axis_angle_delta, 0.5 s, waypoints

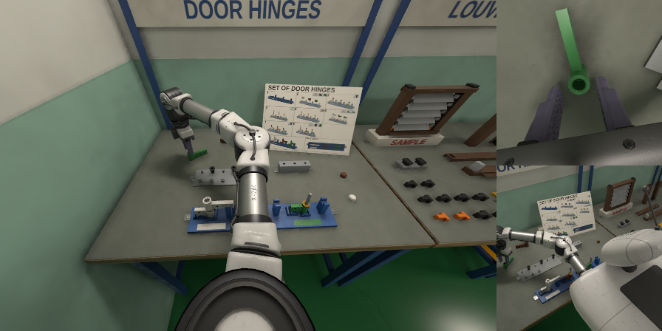R 845 236 61, 0 1 -100, -83 -55 -1, 37. Base. Camera 252 -3 518, 72 -3 -69, -4 -100 0

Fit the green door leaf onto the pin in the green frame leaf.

position: 0.1 0.1 -3.7; rotation: 0.36 -0.70 -0.61 0.1
base: 0.0 0.0 0.0
